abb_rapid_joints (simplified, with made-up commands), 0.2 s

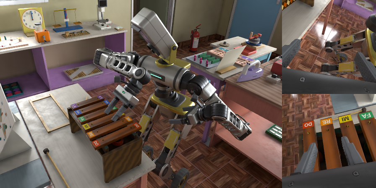R joints 112 -3 -90 83 -115 99 96, 509 62 1019, 72 -18 -67, -24 -97 0, 50. L joints -9 57 41 131 -47 97 -42, 245 239 959, -1 -85 -52, -100 -1 3, 110. Torso joints 276. Base. Camera 1016 625 1599, -66 -53 -53, -64 77 4
T_ROB_R: MoveAbsJ [112.4,-3.1,-89.6,83.0,-115.3,99.2,95.8], v10, fine, tool0;
T_ROB_R: g_MoveTo 49.8;
T_ROB_L: MoveAbsJ [-9.2,56.9,41.0,130.9,-47.0,97.1,-41.8], v10, fine, tool0;
T_ROB_L: g_MoveTo 110.0;
Set_torso [275.6];
Set_base [0.0,0.0,0.0];

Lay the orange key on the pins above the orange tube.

T_ROB_R: MoveAbsJ [116.0,-2.4,-86.6,82.2,-112.6,101.7,93.1], v200, fine, tool0;
